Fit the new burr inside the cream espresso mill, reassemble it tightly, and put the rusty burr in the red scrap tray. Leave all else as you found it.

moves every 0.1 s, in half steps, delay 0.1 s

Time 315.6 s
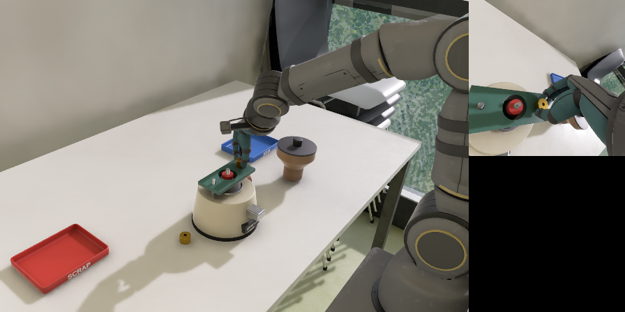C530 R510614445499600499496501600015t513525604i520554605m505553605e572533380

R496498502502632498500
R498498502502632498500
R498498502500632496500
R498498502500630496500
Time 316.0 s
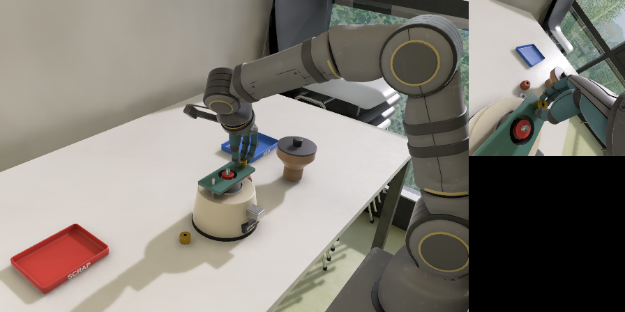C530 R509614445499600500570501572015t513525604i520553605m505552605e556539387

R498498502500630498500
R498498502500630498500
R498498502500618498500
R498498502498590498500
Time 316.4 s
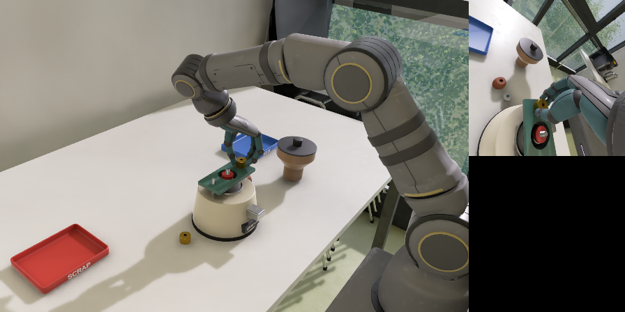C530 R509614445499600500599501510015t513525604i520553605m505552605e546547394

R500498502498558498500
R500498502500532500500
Rt501510497i499494498m500496499
Rt500501500i500499500m500499500
